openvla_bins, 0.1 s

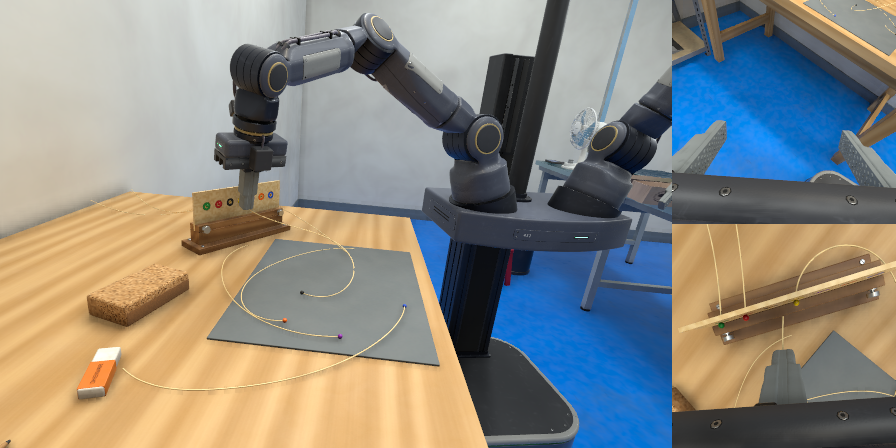R -161 -40 684, -20 87 46, 78 -14 61, 0. L 638 -18 655, -74 65 -20, -54 -39 75, 110. Camera 1077, 7 -95 -31

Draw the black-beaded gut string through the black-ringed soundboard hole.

128 128 128 128 128 128 0 128 128 128 128 128 128 255
